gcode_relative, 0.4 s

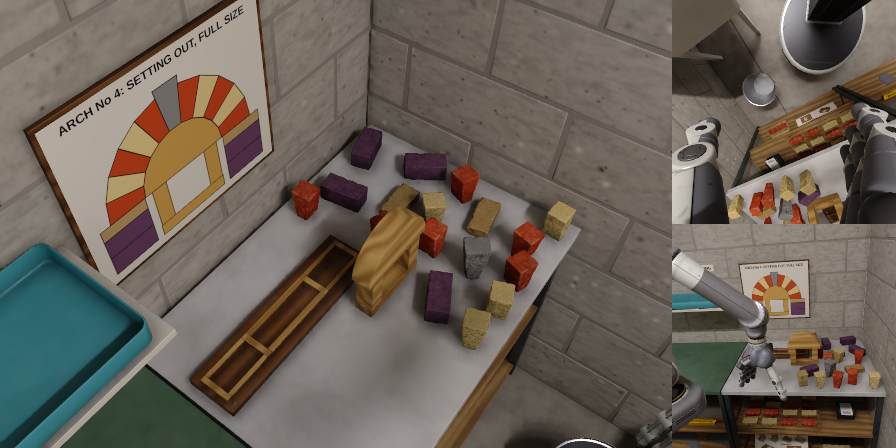R 298 -248 330, 0 0 -100, 0 100 0, 152, tips 0 -92 176, 30 90 178, 0 90 178, -30 90 178. Base. Camera 105 444 1376, 60 -22 -77, -35 -94 -1

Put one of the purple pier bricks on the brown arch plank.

M100 (base) 79.7 -2.6 -3.8
